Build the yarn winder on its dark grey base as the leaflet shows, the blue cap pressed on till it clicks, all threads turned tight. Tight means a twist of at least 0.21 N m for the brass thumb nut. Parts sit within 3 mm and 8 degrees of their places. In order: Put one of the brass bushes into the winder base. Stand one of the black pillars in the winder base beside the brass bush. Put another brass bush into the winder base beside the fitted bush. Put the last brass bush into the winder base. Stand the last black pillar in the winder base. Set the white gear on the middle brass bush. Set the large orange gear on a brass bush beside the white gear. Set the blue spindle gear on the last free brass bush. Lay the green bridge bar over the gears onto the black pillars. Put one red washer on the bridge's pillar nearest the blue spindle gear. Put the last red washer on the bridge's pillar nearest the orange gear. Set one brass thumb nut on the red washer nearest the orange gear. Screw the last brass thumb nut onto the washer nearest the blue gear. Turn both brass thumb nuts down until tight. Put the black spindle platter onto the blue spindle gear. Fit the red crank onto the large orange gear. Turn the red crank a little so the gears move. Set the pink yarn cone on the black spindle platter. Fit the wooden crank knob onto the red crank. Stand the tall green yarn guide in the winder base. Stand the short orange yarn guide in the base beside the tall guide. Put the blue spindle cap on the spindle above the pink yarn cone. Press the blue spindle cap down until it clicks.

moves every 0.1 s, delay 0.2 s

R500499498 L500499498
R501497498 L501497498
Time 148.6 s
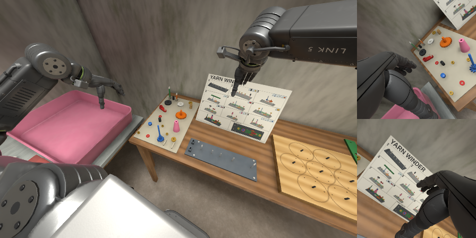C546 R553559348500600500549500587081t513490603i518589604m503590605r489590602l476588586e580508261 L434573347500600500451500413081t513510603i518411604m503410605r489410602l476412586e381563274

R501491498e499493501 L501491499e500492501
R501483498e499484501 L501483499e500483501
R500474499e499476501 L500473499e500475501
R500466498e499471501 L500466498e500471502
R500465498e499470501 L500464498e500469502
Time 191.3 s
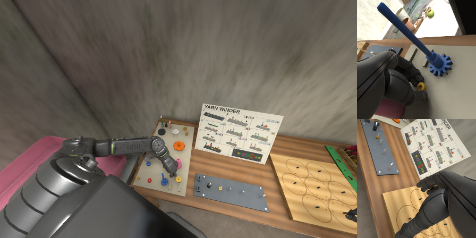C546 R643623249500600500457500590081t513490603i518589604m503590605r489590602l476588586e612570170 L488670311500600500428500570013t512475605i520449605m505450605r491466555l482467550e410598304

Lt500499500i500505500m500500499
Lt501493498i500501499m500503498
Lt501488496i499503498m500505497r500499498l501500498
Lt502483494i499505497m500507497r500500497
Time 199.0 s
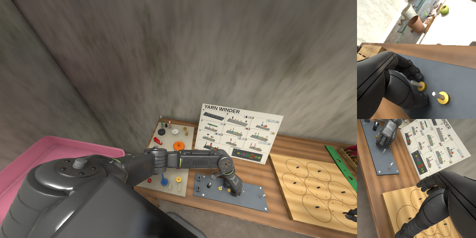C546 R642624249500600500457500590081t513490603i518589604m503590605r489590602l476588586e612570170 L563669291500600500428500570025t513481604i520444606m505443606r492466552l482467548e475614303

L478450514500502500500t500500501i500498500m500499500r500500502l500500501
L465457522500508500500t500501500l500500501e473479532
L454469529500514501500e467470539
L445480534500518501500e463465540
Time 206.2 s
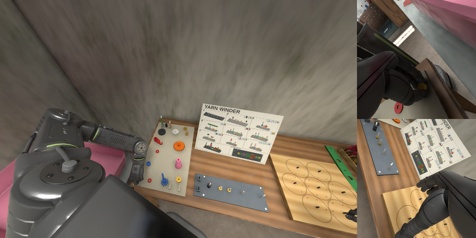C546 R643623249500600500457500590081t513490603i518589604m503590605r489590602l476588586e613570170 L445670304500600500516500599010t512474604i520451606m504452605r492466549l482467545e404573313

Lt500502500i500497500m500497500
Lt500504500i500494500m500495500
Lt500506500i500490500m500492500r500500503l500500501
Li500490499l500500503
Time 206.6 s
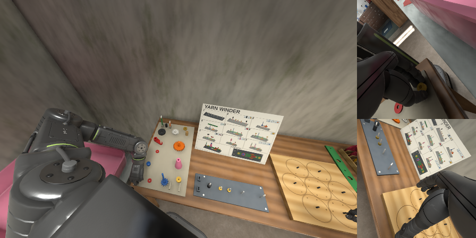C546 R643623249500600500457500590081t513490603i518589604m503590605r489590602l476588586e613570170 L445670304500600500516500599016t512477604i520448605m504448605r492467550l482467545e404573313

Li499492499m501496500r500500503
Li500498500r500499503l500500503
L499494499i500502500r500500502
L499488499
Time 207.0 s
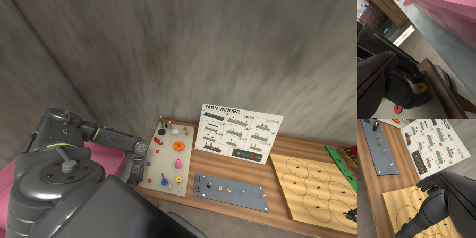C546 R643623249500600500457500590081t513490603i518589604m503590605r489590602l476588586e613570170 L445670304500600500516500599028t512481604i520438605m505442605r492466554l482467549e404573313

L499487500t500499500i500502500r500500501
Lt500498500
hold
hold
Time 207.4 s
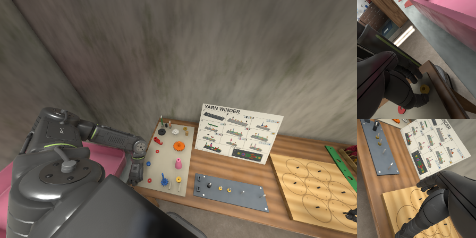C546 R643623249500600500457500590081t513490603i518589604m503590605r489590602l476588586e613570170 L445667304500600500516500599027t512481604i520441605m505442605r492466555l482467550e402571312

L500499499
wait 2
L499501500
L500504500
L500506500
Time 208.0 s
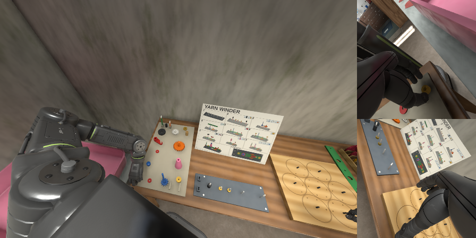C546 R643623249500600500457500590081t513490603i518589604m503590605r489590602l476588586e613570170 L445667304500600500516500599025t512479604i520441605m505442605r492466555l482467550e402571312

L500507499
L499507499500500499500
L499507499
L499507499
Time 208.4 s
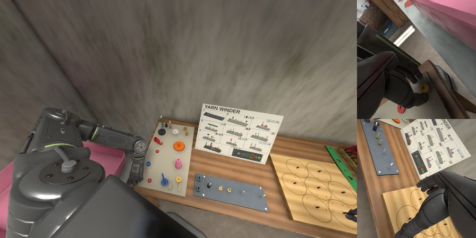C546 R643623249500600500457500590081t513490603i518589604m503590605r489590602l476588586e613570170 L445669304500600500516500599025t512479604i520441605m505442605r492466555l482467550e403572312

L500507500500500500500
L500505500
L499500499
L499500499t500501500
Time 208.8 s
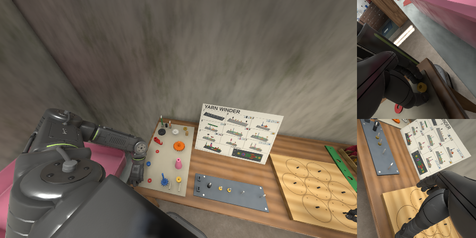C546 R643624249500600500457500590081t513490603i518589604m503590605r489590602l476588586e613570170 L445671305500600500516500599025t513479604i520441605m505442605r492466555l482467550e404573313

Li500501500
hold
hold
hold
Lt500499500m500501500
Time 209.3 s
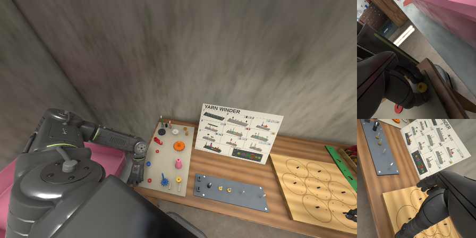C546 R643623249500600500457500590081t513490603i518589604m503590605r489590602l476588586e613570170 L445670304500600500516500599025t513480604i520442605m505442605r492466555l482467550e404573313

Lt500496500i500504500m500504500
hold
Lt500496500i500504500m500504500
Lt500496500i500504500m500505500
Lt500496500i500504500
Lt500495500i500504500m500505500
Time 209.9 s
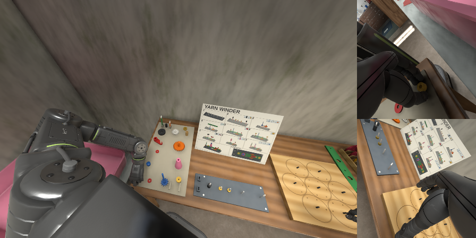C546 R643623249500600500457500590081t513490603i518589604m503590605r489590602l476588586e613570170 L445670304500600500516500599018t513477604i520447605m505447605r492466555l482467550e403573313

L499500500t500495500i500504500m500505500
Lt500499500i500504500m500505500
Lt500497499i500501500m500501499
Lt501492498i499502499m500502498r500500499
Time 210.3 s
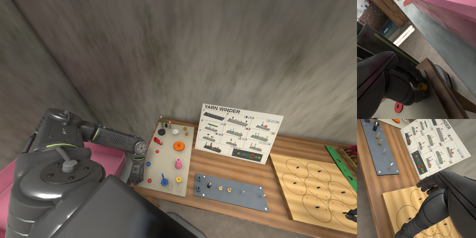C546 R643623249500600500457500590081t513490603i518589604m503590605r489590602l476588586e612570170 L445670304500600500516500599011t512475605i520451605m506451606r492466555l482467550e403573313

Lt501486496i499504498m499504497r500500498l501499498
Lt502484495i499506498m499506497r500500497
hold
Lt501487496i498507498m500507498r500500498l500500498
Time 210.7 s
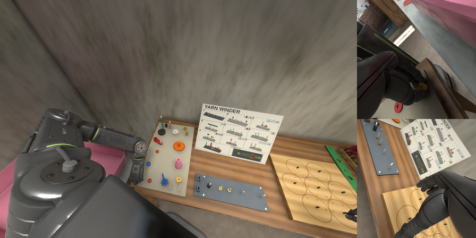C546 R643623249500600500457500590081t513490603i518589604m503590605r489590602l476588586e613570170 L445670305500600500516500599009t512473604i520451605m505452605r492466554l482467549e404573313

Lm500507497r500500498
Li498507497r500500498l500500498
hold
Lr500500498l500499498
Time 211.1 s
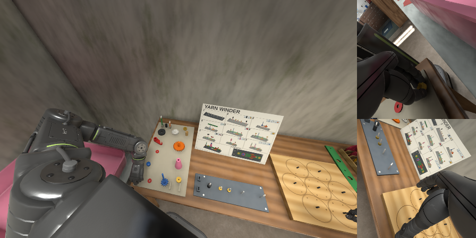C546 R643623249500600500457500590081t513490603i518589604m503590605r489590602l476588586e613570170 L445670304500600500516500599009t513472604i520451606m505452605r492466551l482466546e404573313

Lt501489497i499506498m500505498l500500499
Lt500495499i500502499m500502499r500500499
Lt500501500i500499500m500499500r500500501l500500501
Lt500501500m500499500l500500501
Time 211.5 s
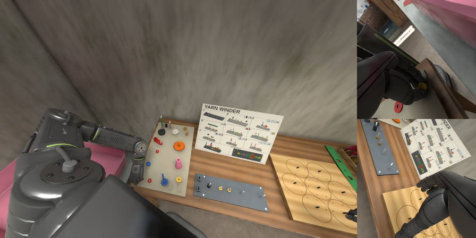C546 R643623249500600500457500590081t513490603i518589604m503590605r489590602l476588586e613570170 L445670304500600500516500599009t513473604i520451605m505452605r492466549l482466545e404573313

Lt500502500i499498500m500498500
Lt500502500i500498500m500498500
Lt500505500i500495500m500495500
Lt500508500i500494500m500493500r500500502l500500501
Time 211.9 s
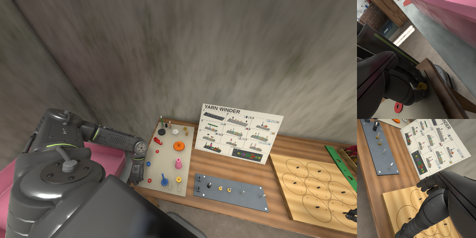C546 R643623249500600500457500590081t513490603i518589604m503590605r489590602l476588586e613570170 L445670305500600500516500599013t512474605i520449605m505450605r492466550l482466546e404573313

Lt500508500m500494500r500500503l500500502
Lr500500503l500500502
Lt500503500r500500503l501501503
L500494499t500501500
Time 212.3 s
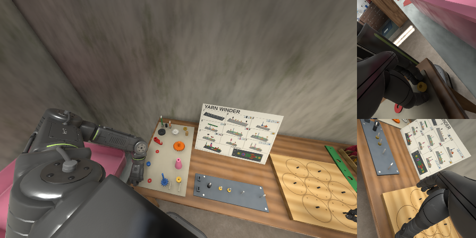C546 R643623249500600500457500590081t513490603i518589604m503590605r489590602l476588586e613570170 L445670305500600500516500599026t512482605i520443605m505443605r492466552l482466547e404573313

L500488499t500499500
L500487499t500497500l500500501
hold
L499496500
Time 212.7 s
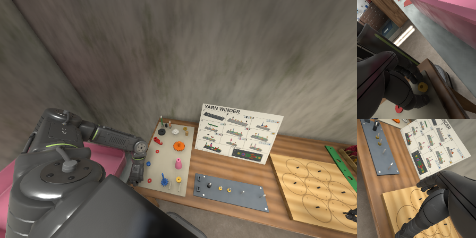C546 R643623249500600500457500590081t513490603i518589604m503590605r489590602l476588586e613570170 L445668304500600500516500599028t512482604i520442605m505442605r492466555l483467549e403572312

Lt500499500
hold
hold
hold
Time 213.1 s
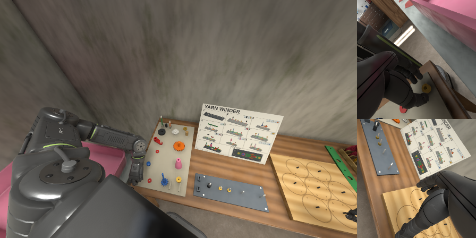C546 R643623249500600500457500590081t513490603i518589604m503590605r489590602l476588586e613570170 L445667305500600500516500599025t512480604i520442605m505442605r492466555l482467550e402571312

L499501498
L498503498
L498506498
L498507499
L499507499
L499507500
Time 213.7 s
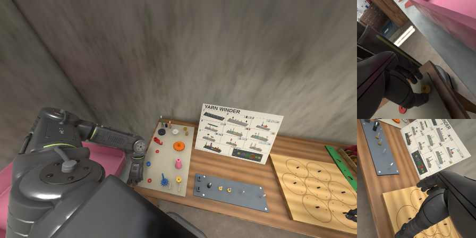C546 R643623249500600500457500590081t513490603i518589604m503590605r489590602l476588586e613570170 L445668304500600500516500599025t512480604i520442605m505442605r492466555l482467550e403572312

L499507500
L500507500
L500506499
L499500499
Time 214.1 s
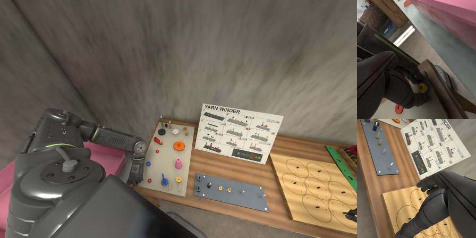C546 R643623249500600500457500590081t513490603i518589604m503590605r489590602l476588586e613570170 L445670304500600500516500599025t512480604i520442605m505442605r492466555l482467550e403573313

hold
Li500499500m500499500
Lt500499500
Lt500499500
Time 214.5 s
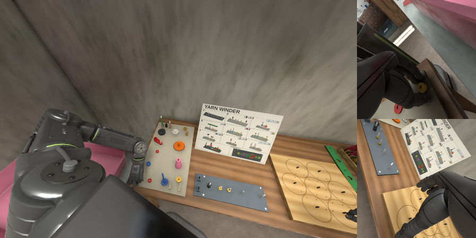C546 R643624249500600500457500590081t513490603i518589604m503590605r489590602l476588586e613570170 L445670304500600500516500599025t513480604i520442605m505442605r492466555l482467550e403573313

hold
Lt500498500i500501500m500501500
Lt500495500i500504500m500505500
L500500500t500495500
Lt500495500i500504500m500505500
Lt500495500i500504500m500505500
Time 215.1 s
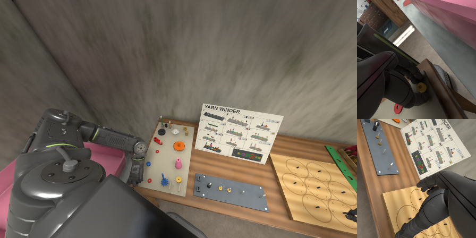C546 R643623249500600500457500590081t513490603i518589604m503590605r489590602l476588586e613570170 L445670304500600500516500599021t512478605i520444605m505444605r492466555l482467550e403573312

Lt500495500i500504500m500505500
Lt500495500i500505500m500505500
Lt500498500i500505500m500501500
Lt500499499i500505500
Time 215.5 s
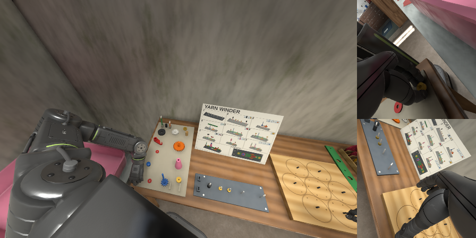C546 R643623249500600500457500590081t513490603i518589604m503590605r489590602l476588586e613570170 L445670304500600500516500599013t513474605i520449605m505450606r492466555l482467550e403573312

Lt500494499i500501500m500503499
Lt501489497i499502499m500506498r499500499l500500499
Lt501483495i499504498m500508497r500500497l500500498
Li499506497
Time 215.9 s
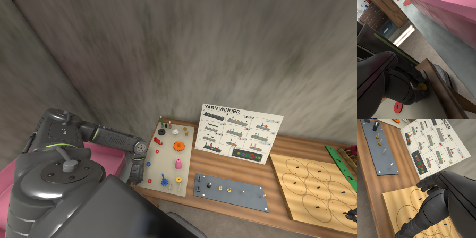C546 R643623249500600500457500590081t513490603i518589604m503590605r489590602l476588586e613570170 L445670304500600500516500599011t513474605i520451606m505451606r492466555l482467550e403573313

Lt501485495l501500498
Lm499508496r500500498l501500498
Li498506498r500500498
hold
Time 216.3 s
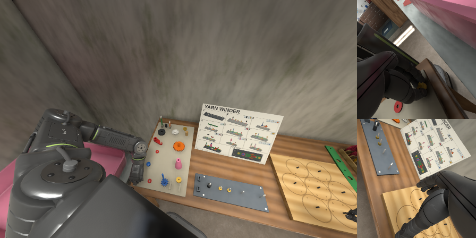C546 R643623249500600500457500590081t513490603i518589604m503590605r489590602l476588586e613570170 L445670304500600500516500599008t513472605i521451605m505451606r492466552l483467548e403573312

L499500499r500500498l500500498
hold
hold
Lm500507497r499499498l500499498
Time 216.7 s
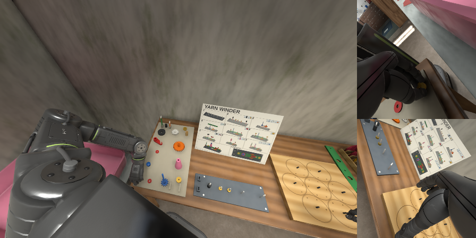C546 R643623249500600500457500590081t513490603i518589604m503590605r489590602l476588586e613570170 L445670304500600500516500599008t513472605i520451605m505451605r492467549l482467545e403573312

L499495499
L499483499
L502468500
L507453502500499500500
L518450505500496500500r500499499l500499499
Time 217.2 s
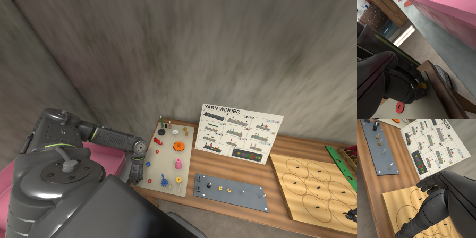C546 R643623249500600500457500590081t513490603i518589604m503590605r489590602l476588586e613570170 L445666304500600500516500599008t513472605i520451605m505451605r491466548l482466543e402571311

L534460510500490500500
L550473515500485500500
L562484518500481500500
L568488520500479500500
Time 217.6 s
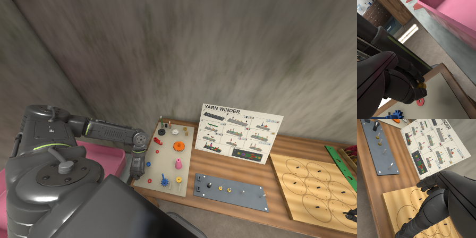C546 R643623249500600500457500590081t513490603i518589604m503590605r489590602l476588586e613570171 L453653307500600500508500600008t513472605i520451605m505451605r492465547l482465542e401568312

L570490521500479500500e537514527
L571490520500479500500
L571491519500479499500
L572492516500479499500
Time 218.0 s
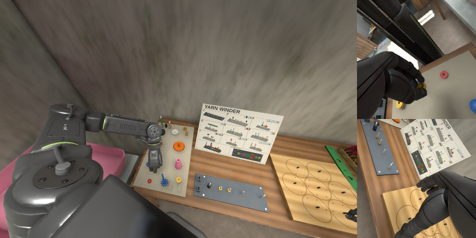C546 R643623249500600500457500590081t513490603i518589604m503590605r489590602l476588586e612570170 L474650313499600500486500599008t513472605i520451605m505451605r492465547l482465542e412573320

L573493512500478499500
L574494508500478499500
L575496503500477499500t500486496r500499500
L574498498500477499500e547512513
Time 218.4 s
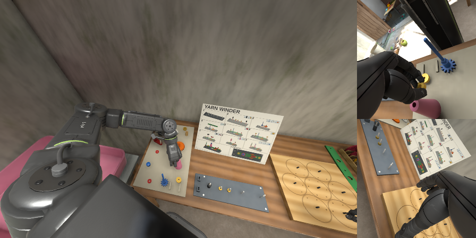C546 R642623249500600500457500590081t513490603i518589604m503590605r489590602l476588586e612570170 L497648318499600500464500593008t513472605i520451605m505451605r492465547l482465542e425577326

L574500492501477499500e548510511
L573502487501477499500
L572503481501477499500
L570505476500477499500
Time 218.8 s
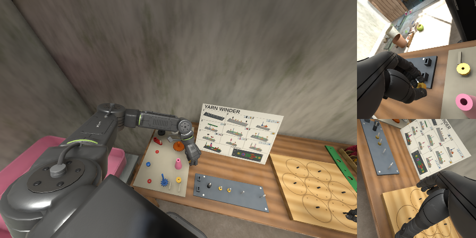C546 R642623249500600500457500590081t513490603i518589604m503590605r489590602l476588586e612570170 L520648317499600500443500582008t513472605i520451605m505451606r492464547l482465542e440581330

L568507471500478499500
L565509467500478499500e552512496
L564510463501478499500
L563510461501478499500
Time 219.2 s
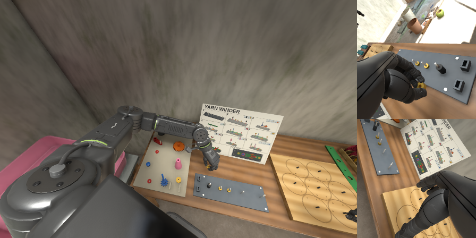C546 R642624249500600500457500590081t513490603i518589604m503590605r489590602l476588586e612570170 L542650309498600499425499566008t512472605i520451605m505451606r492464547l482465542e455585330

L563510460501479499500
L562511460500479498500
L560511461500479498500
L554513465500480498500
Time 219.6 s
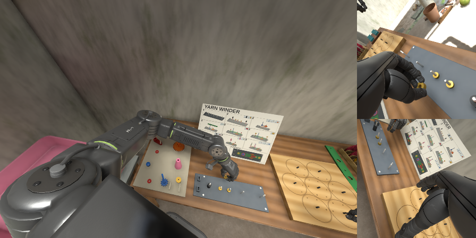C546 R642623249500600500457500590081t513490603i518589604m503590605r489590602l476588586e612570170 L561653297498600500412499547008t512472605i520451605m505451606r492464547l482465542e473589326

L541517473501485499500
L527519482
L514515490
hold
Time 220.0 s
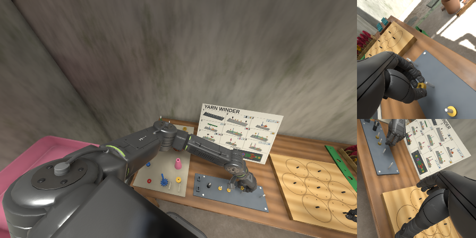C546 R642624249500600500457500590081t513490603i518589604m503590605r489590602l476588586e612570170 L576658288499600499405499531008t512472605i520451605m505451606r492464547l482465542e485595317

hold
hold
hold
hold
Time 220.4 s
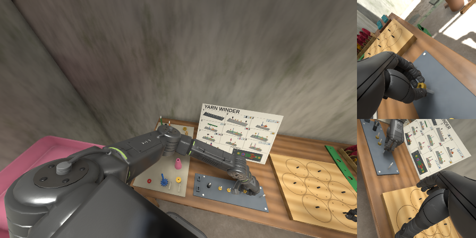C546 R642623249500600500457500590081t513490603i518589604m503590605r489590602l476588586e612570170 L578660287499600500405499530008t512472605i520451605m505451606r492464547l482465542e487597315

L497501500
L496502500
L496504500
L497505500
L498506500
L499507500
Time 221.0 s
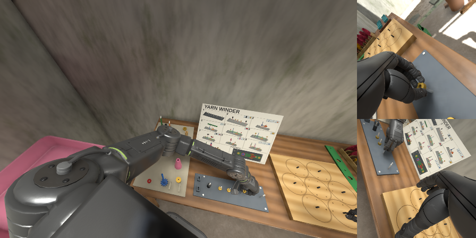C546 R642623249500600500457500590081t513490603i518589604m503590605r489590602l476588586e612570170 L577661287499600500405500530008t512472605i520451605m505451606r492464547l482465542e486597315

L499507499
L499507499
L498507500
L498507500e503500498
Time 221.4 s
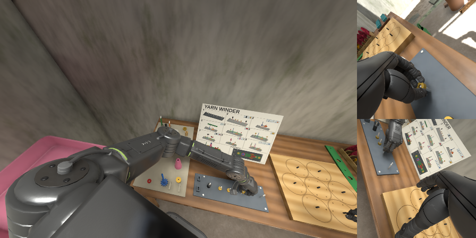C546 R642623249500600500457500590081t513490603i518589604m503590605r489590602l476588586e612570170 L577663287499600500405499530008t512472605i520451605m505451606r492464547l482465542e487598314

L498507500
L499507500
L499506500
L499506499
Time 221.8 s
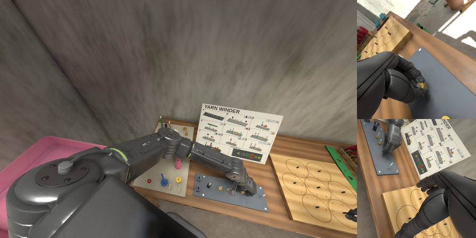C546 R642624249500600500457500590081t513490603i518589604m503590605r489590602l476588586e612570170 L577666287499600500405499530008t512471605i520451605m505451606r492464547l482465542e487598313

L499506499
L499507499
L499507500
L498507500
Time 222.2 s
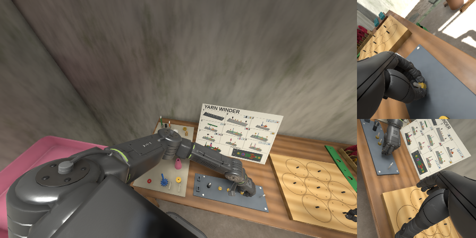C546 R642624249500600500457500590081t513490603i518589604m503590605r489590602l476588586e612570170 L577668287499600500405499530008t512471605i520451605m505451606r492464547l482465542e488599313

L498505500
Lt500487495i499507497
L499499500
hold
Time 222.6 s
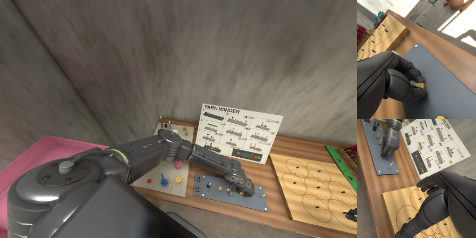C546 R642624249500600500457500590081t513490603i518589604m503590605r489590602l476588586e612570170 L577670287500600500405500530008t512471605i520451605m505451606r492464547l482465542e488600312

L499499500
hold
hold
hold
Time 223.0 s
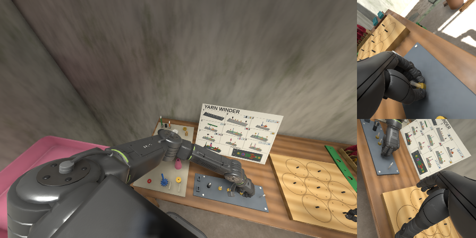C546 R642624249500600500457500590081t513490603i518589604m503590605r489590602l476588586e612570170 L577670287499600500405499530008t512472605i520451605m505451606r492464547l482465542e488600312

Lt501490497i499504499m500505498
Lt500497499i500501499m500502499
Lt500501500i500499500m500499500
Lt500501500i500499500m500499500
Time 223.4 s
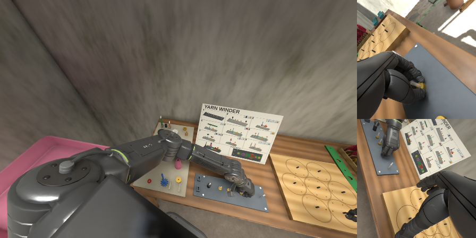C546 R642624249500600500457500590081t513490603i518589604m503590605r489590602l476588586e612570170 L577670287499600500405499530009t512472605i520451605m505451606r492464547l482465542e488600312

Lt500502500i500498500m500498500
Lt500502500i500498500m500498500
Lt500505500i500494500m500493500r500500501l500500501
Lt501504500m500494500r500501503l500501503
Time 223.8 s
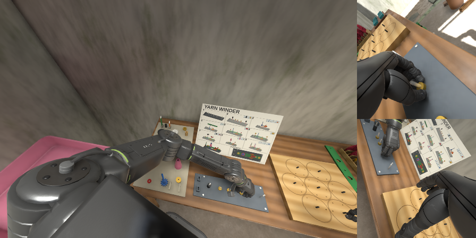C546 R642624249500600500457500590081t513490603i518589604m503590605r489590602l476588586e612570170 L577670287499600500405499530013t512474605i520449605m505449606r492464547l482465542e488600312

Lm501496500r500502506l500502505
Lr500500504l500501503
L499496499r500500502
L498484499r500500502l500500501
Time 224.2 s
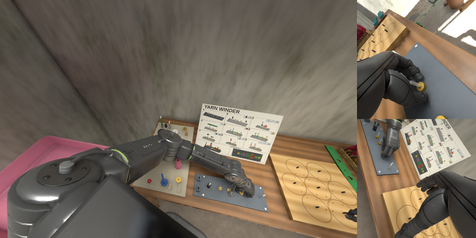C546 R642624249500600500457500590081t513490603i518589604m503590605r489590602l476588586e612570170 L577670287499600500405499530023t512478605i520444605m505443606r492466551l482467546e488600312

L498469501t500503500i499497501m500497500
L494453504500499499500l500500501
L488447511501497499500r500500502l501500501
L476456524503491499500i500499500l501501503
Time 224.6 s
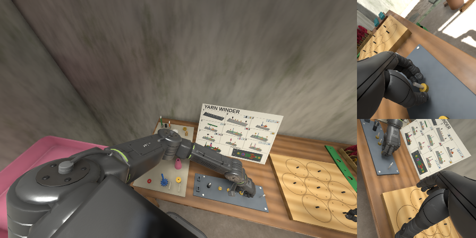C546 R642624249500600500457500590081t513490603i518589604m503590605r489590602l476588586e612570170 L577665287500600500405500530026t512480605i520442605m505442606r492466553l481467547e486597315

L464470537505485499500l500500501
L455483547506480499500l500500501
L450489552507478499500e445495518
L448492554507478499500
